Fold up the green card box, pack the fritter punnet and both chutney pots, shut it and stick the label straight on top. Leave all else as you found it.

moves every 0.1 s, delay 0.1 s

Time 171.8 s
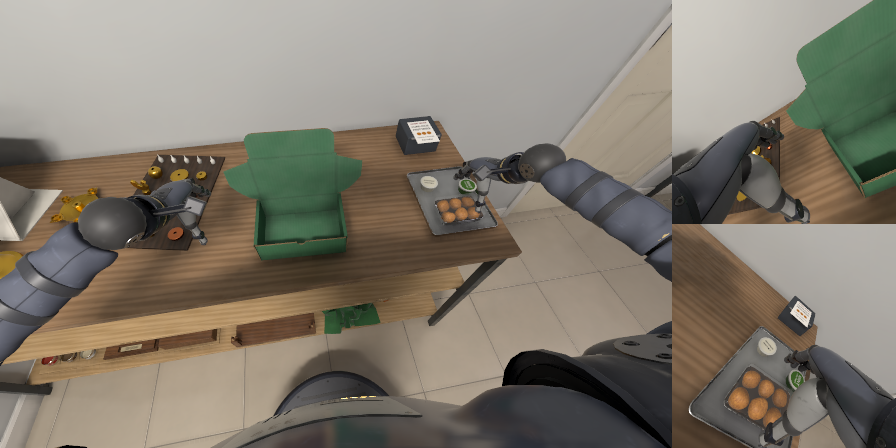C556 R586637376500600500481499598096t515488623i521606624m504606626r487607621l472604602e622577279 L424617341510598519517517403096t515512623i521396625m504393625r488393622l472396602e372590247 E490555

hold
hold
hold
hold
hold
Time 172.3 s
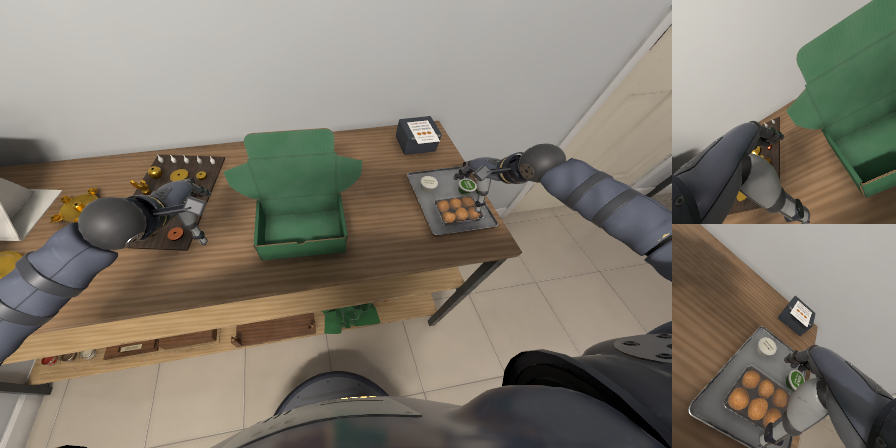C556 R586637376500600500481499598096t515488623i521606624m504606626r487607621l472604602e622577279 L424617341510598519517517403096t515512623i521396625m504393625r488393622l472396602e372590247 E490555

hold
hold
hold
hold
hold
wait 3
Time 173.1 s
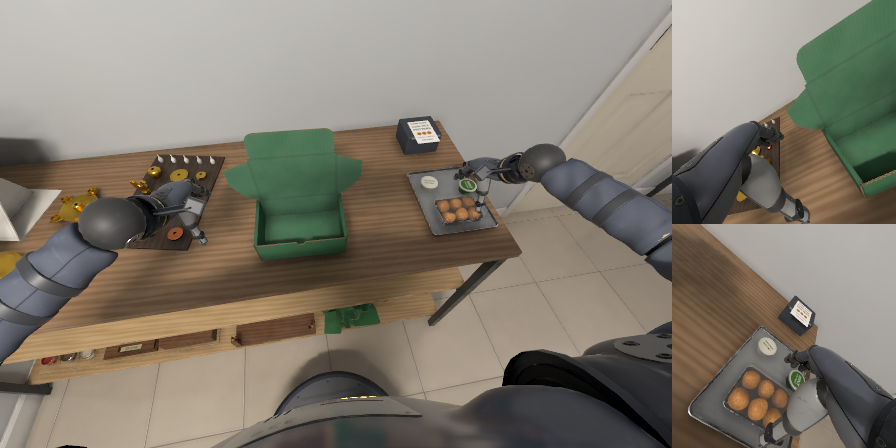C556 R586637376500600500481499598096t515488623i521606624m504606626r487607621l472604602e622577279 L424617341510598519517517403096t515512623i521396625m504393625r488393622l472396602e372590247 E490555

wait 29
R499522500
R498543500
R498546500499500500500
R500534501
R500519500
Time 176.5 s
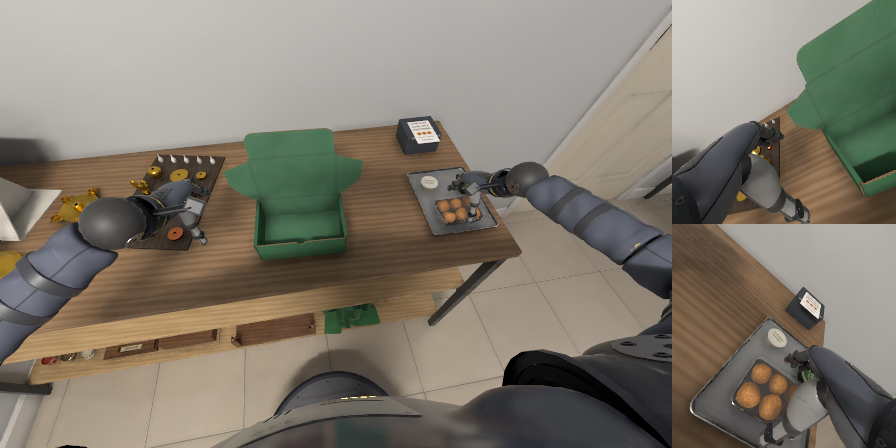C556 R585650376500600500481500598096t515488623i521606624m504606626r487607621l472604602e618583280 L424617341510598519517517403096t515512623i521396625m504393625r488393622l472396602e372590246 E490555

R500506499
hold
hold
R500500500t500502501i500499500m500499500r500499500l500499500
Rt500511502i500495502m500495500r500495500l500497502
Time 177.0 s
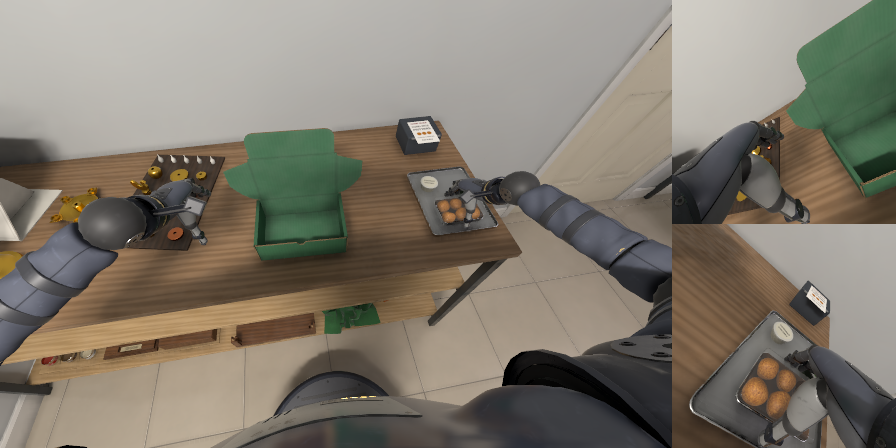C556 R585655376500600500481500598096t515488623i521606624m504606626r487607621l472604602e617585280 L424617341510598519517517403096t515512623i521396625m504393625r488393622l472396602e372590247 E490555

Ri500494501r500495500
Rt500507501i500492501m500496500r500495500
Rt500498500i500499500m500496500r500495500l500498501
Rm500496500r500495500l500497502
Rm500496500r500495500
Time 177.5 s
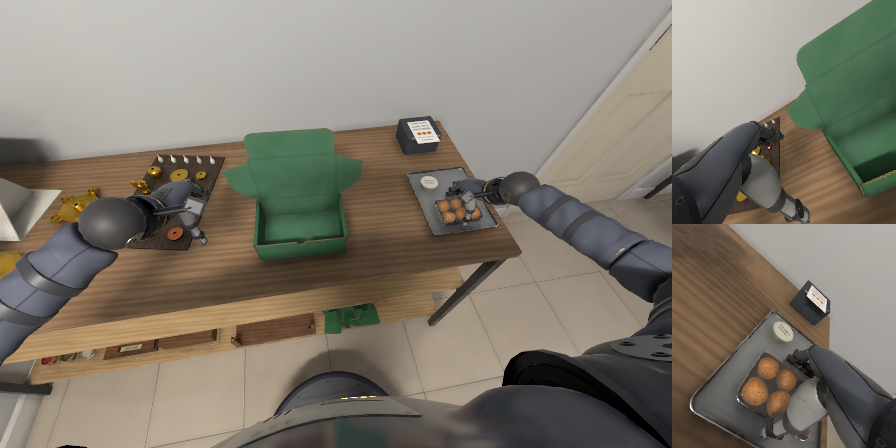C556 R585655376500600500481500598091t515494624i521600625m504600626r488599621l472600604e617586280 L424617341510598519517517403096t515512623i521396625m504393625r488393622l472396602e372590246 E490555

Rm500496500r500495500
Rm500496500r500495500l500495502
Rm500496500r500499500l500495502
Rt500502501i500498501m500501500r500499500l500498501
Rt499507502i500496501m500500499r500499500
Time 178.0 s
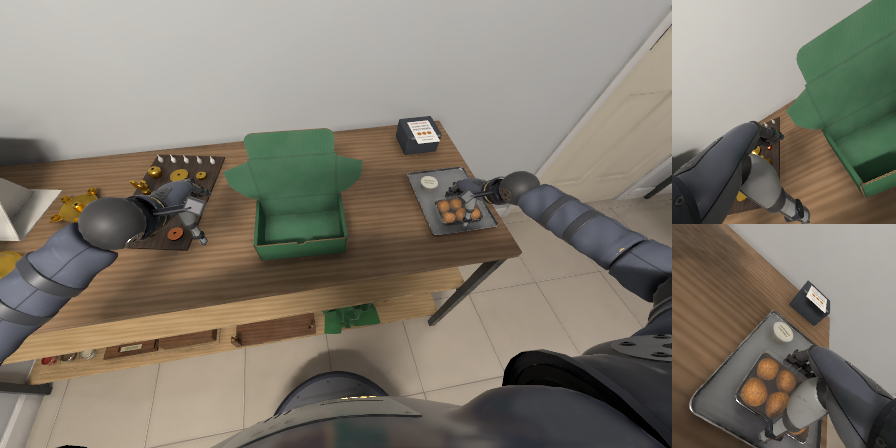C556 R585655376500600500481500598092t516491624i521601625m504595626r488594621l472593608e617585280 L424617341510598519517517403096t515512623i521396625m504393625r488393622l472396602e372590247 E490555

Rt499512503i500494502m500499500r500498500
Rt499514503i500493501
Ri500494501l500499500
Rt500513502i500493501
Ri500496501m500497500r500497500
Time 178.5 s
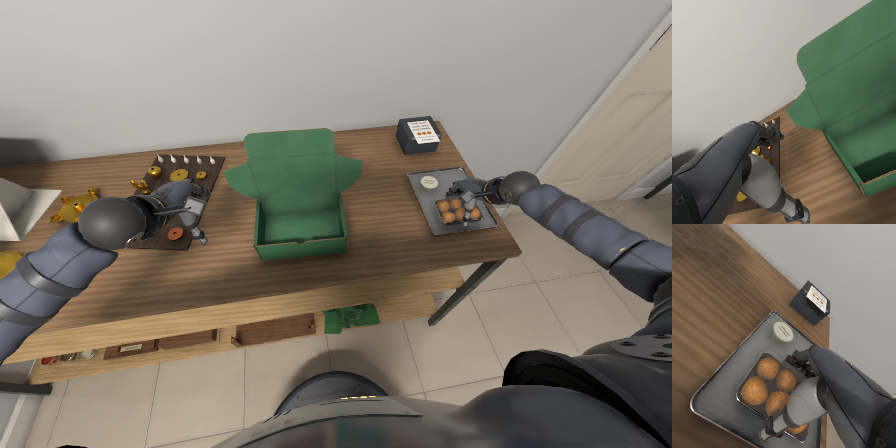C556 R585655376500600500481500598089t516493625i521599626m504596625r487595621l472594607e617585280 L424617341510598519517517403096t515512623i521396625m504393625r488393622l472396602e372590247 E490555

Ri500496501
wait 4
R500501500
hold
hold
Rt498508502i500495501m500497500r500497501l500499501
R500497501
R500489501
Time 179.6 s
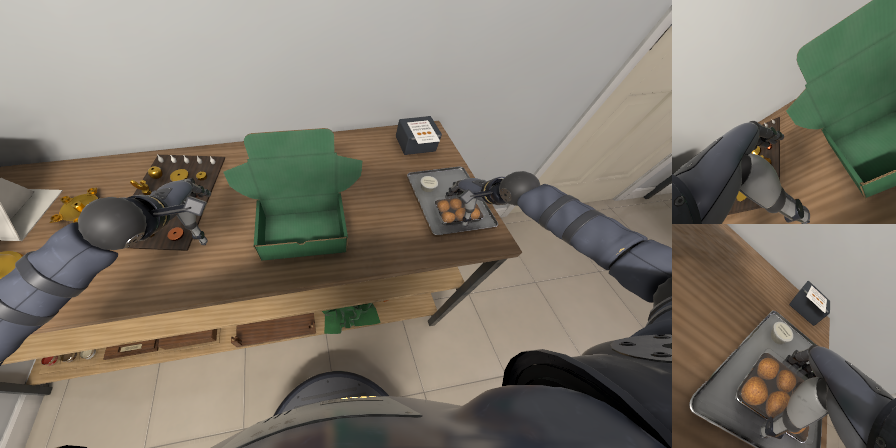C556 R585655376500600500481500598087t516495625i521598626m504595625r487594621l472594607e617586280 L424617341510598519517517403096t515512623i521396625m504393625r488393622l472396602e372590247 E490555

R500474501
R500457500
R495450498501497500500
R486457496500493500500
R474473494500487500500
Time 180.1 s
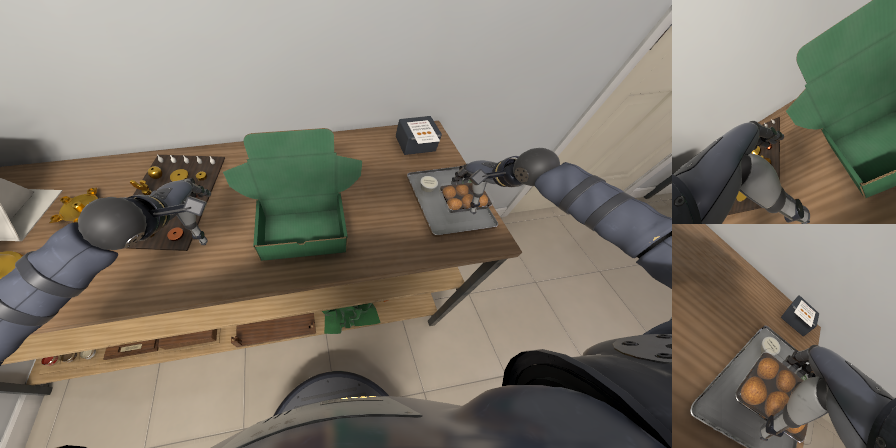C556 R584637376500600500478499598087t515494625i521598626m504595625r487594622l472593608e621578279 L424617341510598519517517403096t515512623i521396625m504393625r488393622l472396602e372590247 E490555

R462487492500480500500
R454495490500476500500
R451497489500474500500
R452497489500474500500
R452497489500475500500
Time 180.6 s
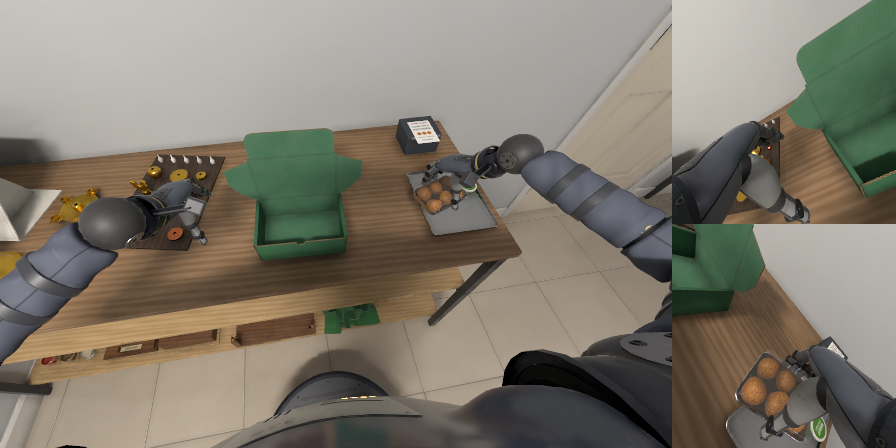C556 R562632371500600500441500581087t515494625i521598626m504595625r487594622l472593608e619579283 L424617341510598519517517403096t515512623i521396625m504393625r488393622l472396602e372590246 E490555

R452497489500475501500
R452498488499475501500
R452497489500475500500
R452497489500475500500
R452497489500475500500t500510502i500497501r501498500
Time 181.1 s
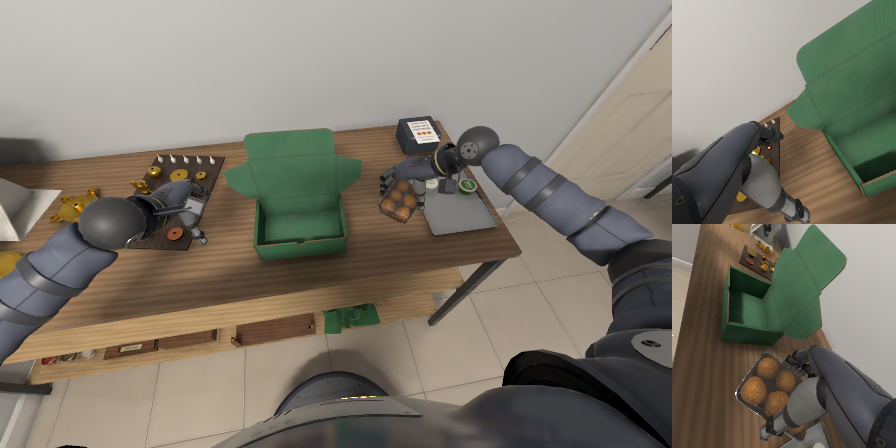C556 R535631365500600500411500545087t515494625i521598626m504595625r487594622l472593608e608586293 L424617341510598519517517403096t515512623i521396625m504393625r488393622l472396602e372590246 E490555

R451497489500476500500
R450497491500479500500
R448498493500482500500
R446498494500484500500e461503524
R445498494500484501500e458501523
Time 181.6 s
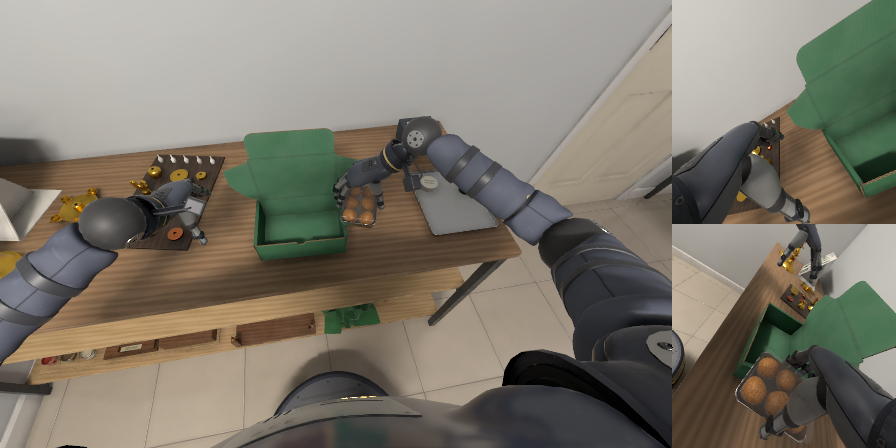C556 R508630360500600500400500506088t516495625i521599626m504595625r488594622l472593608e591591306 L424617341510598519517517403096t515512623i521396625m504393625r488393622l472396602e372590246 E490555

R446502496500487501500e456502520
R449510499500491500500
R462511500t499508501i500495501r500498500l501498501
R482505500
R497500500501500501500
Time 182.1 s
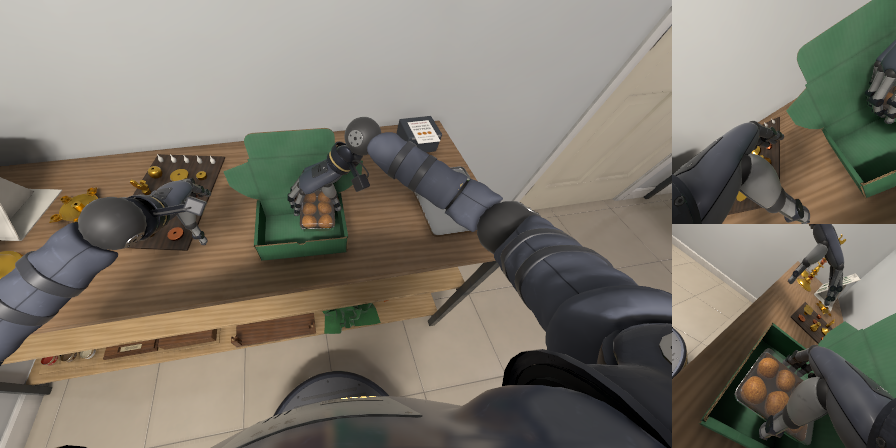C556 R484633358501600499401501489087t516495625i521598626m504595625r488594622l472593608e569592315 L424618341511598519517517403096t515512623i521396625m504393625r488393622l472396602e372590246 E490555

R502499500
Rr500497500
hold
hold
hold
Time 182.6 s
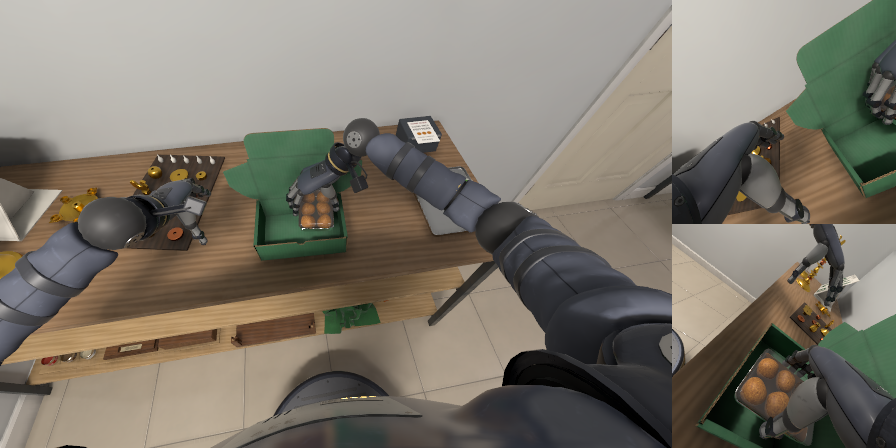C556 R483633359500600500401500489085t516496625i521598626m504595625r488593622l473592608e568593315 L424617341510598519517517403096t515512623i521396625m504393625r488393622l472396602e372590246 E490555

hold
hold
hold
hold
hold
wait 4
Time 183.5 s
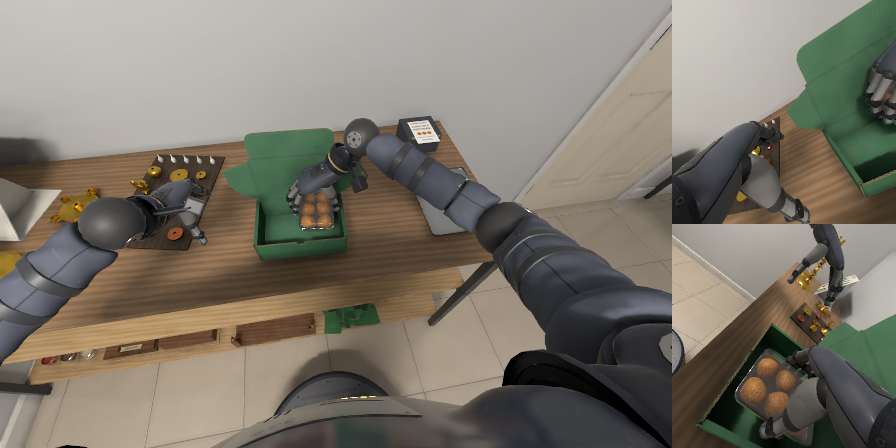C556 R483633359500600500401500489085t516496625i521598626m504595625r488593622l473592608e568593315 L424617341510598519517517403096t515512623i521396625m504393625r488393622l472396602e372590246 E490555

hold
Rl499499500
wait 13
Rt498508501l501500500
hold
hold
hold
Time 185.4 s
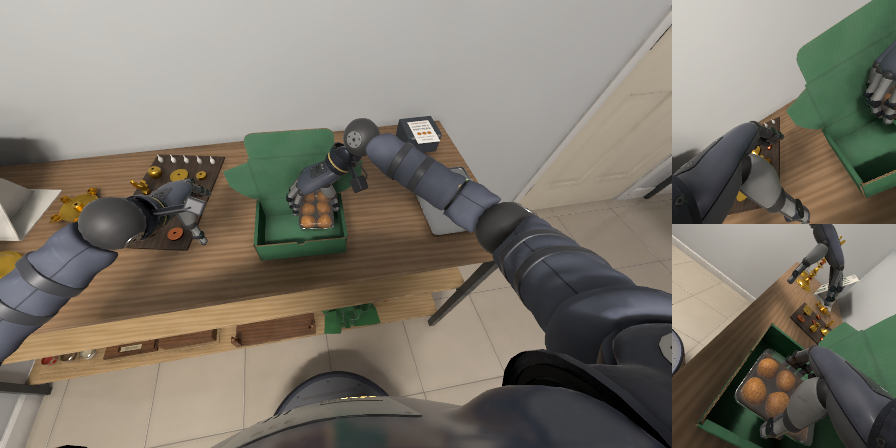C556 R483633359500600500401500489085t515496625i521598626m504595625r488593622l472593608e568593315 L424617341510598519517517403096t515512623i521396625m504393625r488393622l472396602e372590246 E490555

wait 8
Rt500507501i500498500r499497500l500499501
hold
hold
Rt500507502r500498500
R500506501l500498501
R499521503
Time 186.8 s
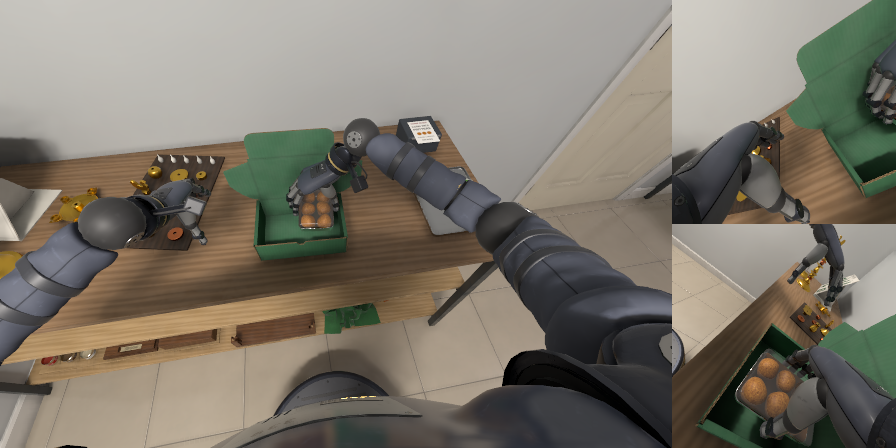C556 R483633359500600500401500489085t516496625i521597626m504595625r487593622l472592608e568593315 L424617341510598519517517403096t515512623i521396625m504393625r488393622l472396602e372590246 E490555

R499534504t499508501l500499500
R499539503t498508501
R500534501
R500522500l500501500
R500514500500500500500t497508501
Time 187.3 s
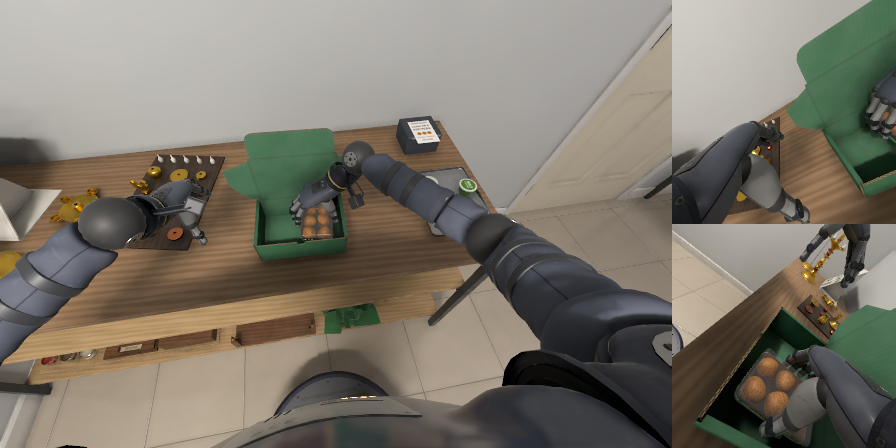C556 R483650360500600500401500489085t517496625i521597626m504594625r487593621l472591609e564598312 L424617341510598519517517403096t515512623i521396625m504393625r488393622l472396602e372590246 E490555

R500511500r501498500
R500509500
R500504500
hold
hold
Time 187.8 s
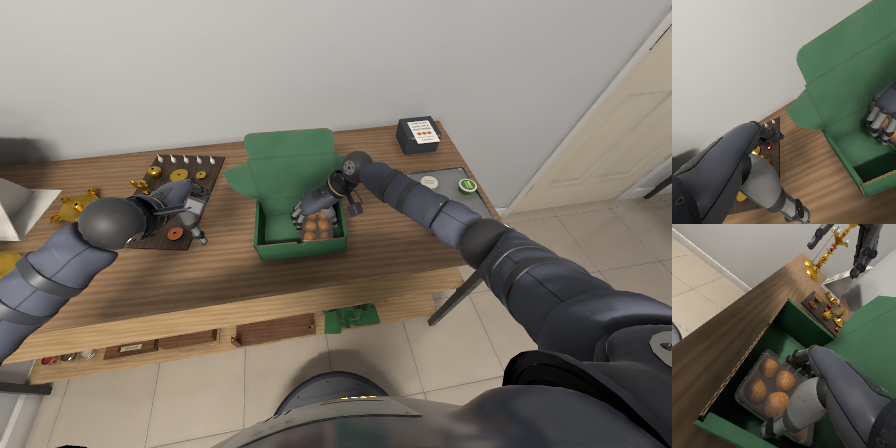C556 R483655361500600500401500489085t516496625i521597626m504594625r487593621l472592608e562599312 L424617341510598519517517403096t515512623i521396625m504393625r488393622l472396602e372590247 E490555

hold
R500500500
hold
hold
hold
R500499500
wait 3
Rt498507501
R500500500t499503500i500499500m500499500r500499500
Rt500499500i500501500m500501500r500501500
Rt500498500i500502500m500502500r500502500l500502499
Rt500497500i500503500m500503500r500503500l500503499
Rt500498500i500503500m500504500r500504500l500504498
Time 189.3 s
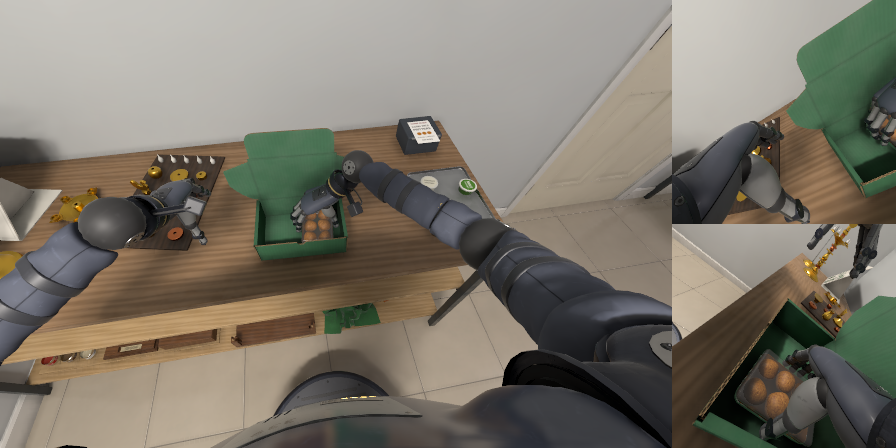C556 R483655361500600500401500489089t516493624i521599626m504596625r487594621l472592608e562599312 L424617341510598519517517403096t515512623i521396625m504393625r488393622l472396602e372590247 E490555

Rt500499500
Ri500501500
hold
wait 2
R500481500
R500460500
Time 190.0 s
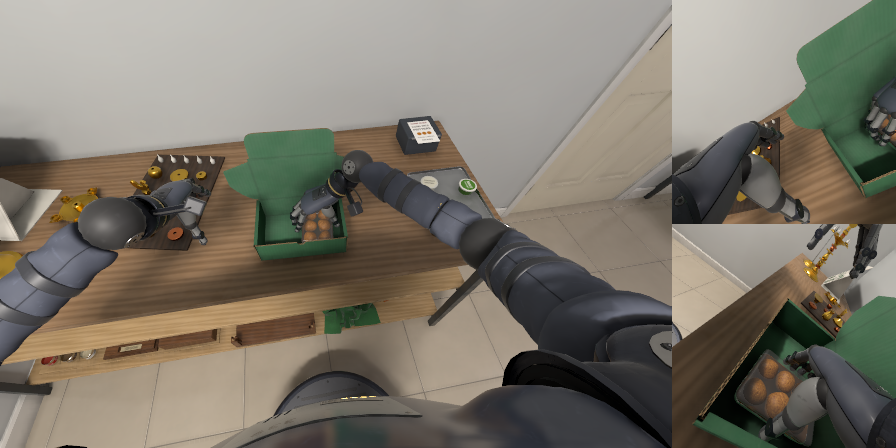C556 R483654360500600500401500489094t516491624i521602625m504599625r487598621l473593608e562599312 L424617341510598519517517403096t515512623i521396625m504393625r488393622l472396602e372590247 E490555

R501449501t500501500i500499500m500504500r500504500l499507497
R504452499500501500500i499500500r500506500l499509496
R519466499503506502500t499499500i500501500l499507497
R535482498507510504500l500504498
R548492498509513505500
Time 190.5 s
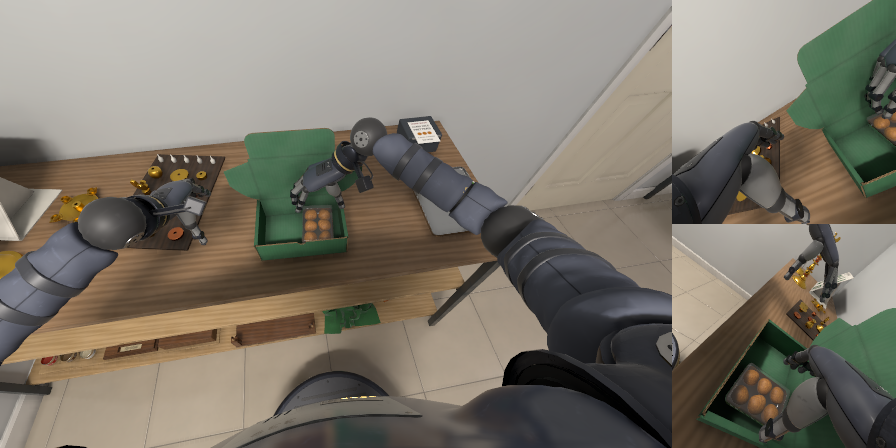C556 R488632360498600504400498495096t515491624i521602625m504603625r487603621l472601604e571593314 L424618341511598519517517403096t515512623i521396625m504393625r488393622l472396602e372590246 E490555

R552496497510514505500
R552498497510515505500
R550498498509515504500
R547499506507513503500e541488471
R544500515505511503500
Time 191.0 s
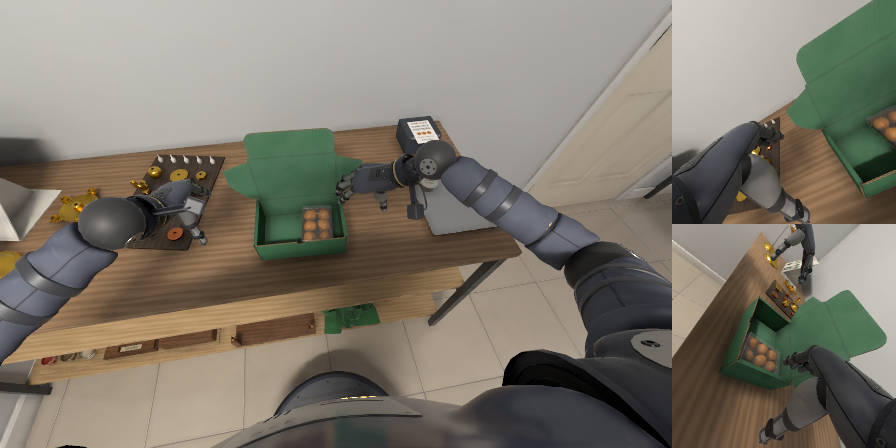C556 R515630360493597523403488520096t515491624i521601626m504603625r487604621l472602604e599594297 L424617341511598519517517403096t515512623i521396625m504393625r488393622l472396602e372590247 E490555

R542502525503509502500
R540504530501508501500
R539504533500508500500
R538504533500508500500
R538503532501507500500
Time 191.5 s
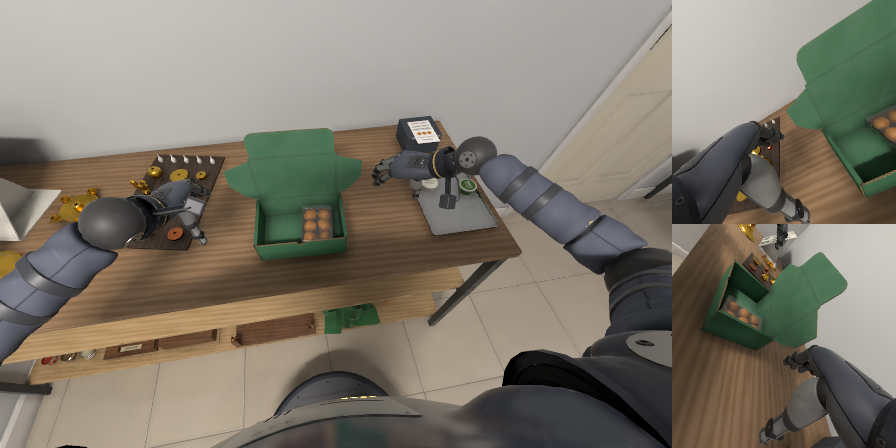C556 R537631375495596527408485535096t515491624i521601626m504603625r487604621l472602604e608589291 L424617341510598519517517403096t515512623i521396625m504393625r488393622l472396602e372590246 E490555

R539503532501507500500
R539503532501508500500
R538504533500508501500
R538503533500508501500
R537505531501507500500
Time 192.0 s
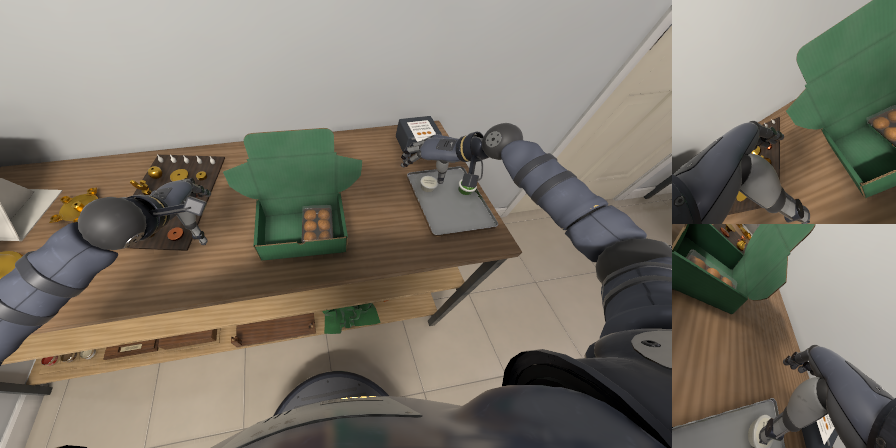C556 R558633393497596528414483548096t515491624i521601626m504603625r487604621l472602604e606588294 L424617341510598519517517403096t515512623i521396625m504393625r488393622l472396602e372590247 E490555

R529514524501506500500
R520523516500504500500
R509518508
R502506503501501499500
hold
